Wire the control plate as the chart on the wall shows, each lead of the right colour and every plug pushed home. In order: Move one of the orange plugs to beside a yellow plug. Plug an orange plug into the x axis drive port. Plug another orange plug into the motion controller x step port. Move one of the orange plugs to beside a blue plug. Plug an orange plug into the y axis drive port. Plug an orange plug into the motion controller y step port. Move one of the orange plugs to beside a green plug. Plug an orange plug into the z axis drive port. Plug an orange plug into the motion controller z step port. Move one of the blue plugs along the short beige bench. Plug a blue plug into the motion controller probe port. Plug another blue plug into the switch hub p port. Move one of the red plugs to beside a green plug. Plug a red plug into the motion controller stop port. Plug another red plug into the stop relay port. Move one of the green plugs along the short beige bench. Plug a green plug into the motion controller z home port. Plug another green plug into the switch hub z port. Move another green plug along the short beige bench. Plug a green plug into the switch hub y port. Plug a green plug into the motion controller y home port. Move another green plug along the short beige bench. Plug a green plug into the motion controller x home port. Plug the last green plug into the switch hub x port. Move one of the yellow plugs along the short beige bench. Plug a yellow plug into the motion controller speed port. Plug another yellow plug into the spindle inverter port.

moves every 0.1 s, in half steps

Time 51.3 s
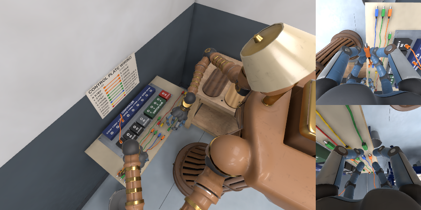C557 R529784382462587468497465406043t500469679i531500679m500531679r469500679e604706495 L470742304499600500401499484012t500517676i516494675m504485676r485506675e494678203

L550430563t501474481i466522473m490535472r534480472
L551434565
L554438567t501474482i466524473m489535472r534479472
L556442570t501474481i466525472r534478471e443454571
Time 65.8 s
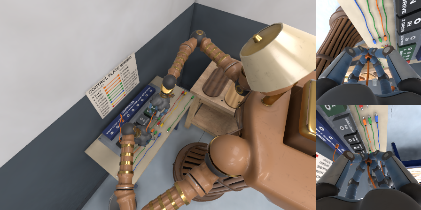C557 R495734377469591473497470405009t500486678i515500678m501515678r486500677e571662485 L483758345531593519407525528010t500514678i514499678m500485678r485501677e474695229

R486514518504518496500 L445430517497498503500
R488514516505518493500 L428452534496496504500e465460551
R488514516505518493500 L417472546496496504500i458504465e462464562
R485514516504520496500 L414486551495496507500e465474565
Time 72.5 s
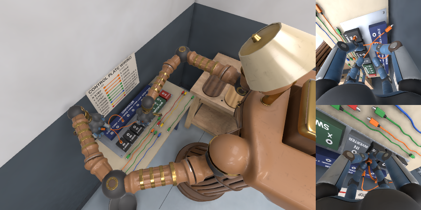C557 R470773385480598501425485436009t500486678i515500678m501515678r486500677e544679463 L406743358516598512402515511044t500531679i532500680m500468679r468500679e458676263

R437506458501552499500 L531474404501486499500e527498408
R437506458500552500500 L534478404499486499500e529496414
R438506459499552501500 L534478404499484499500e535496417
R438506462499552501500 L534478407499484499500e536496415
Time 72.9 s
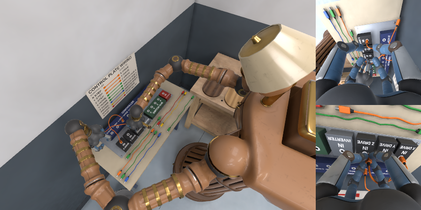C557 R454775374485598509404488475009t500486678i515500678m501515678r486500677e532683445 L412737333514598515401514499044t500531679i531500679m500468679r468500679e466675240

R438506462500552500500 L534478407501484499500e542494418
R445512464500546500500 L532480408501486499500
R455516468500538503500 L529480414499488499500
R474516483500522503500 L524486440499490499500
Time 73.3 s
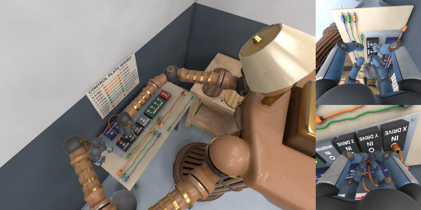C557 R442777367490599513401489507009t500486678i515500678m501515678r486500677e524687427 L418733315512598517402514489044t500531679i531500679m500468679r468500679e477673221

R492516497500508503500 L516490467499494499500
R500508503 L508494488
hold
L504498502500500500500
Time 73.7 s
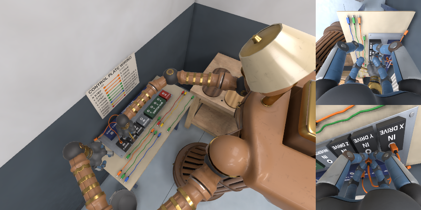C557 R440780366490598514402488514009t500486678i515500678m501515678r486500677e524689425 L420732308512598517402515485044t500531679i531500679m500468679r468500679e480673218

hold
hold
L503498500
R504498502
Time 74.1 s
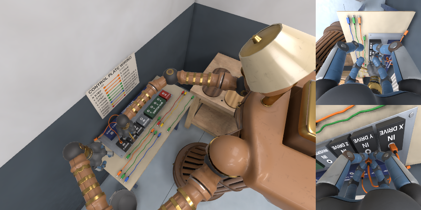C557 R440780366490598514402488514009t500486678i515500678m501515678r486500677e524689425 L420732308512598517402515485044t500531679i531500679m500468679r468500679e480673217

hold
hold
hold
R506502500
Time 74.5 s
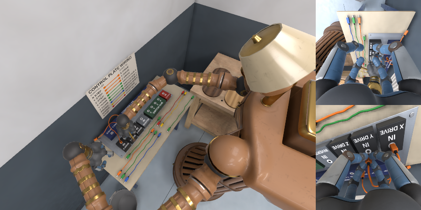C557 R440780366490598514402488514009t500486678i515500678m501515678r486500677e524689425 L420732308512598517402515485044t500531679i531500679m500468679r468500679e480673217

R506510500
R504512502
R503512500
R503514500e498504489
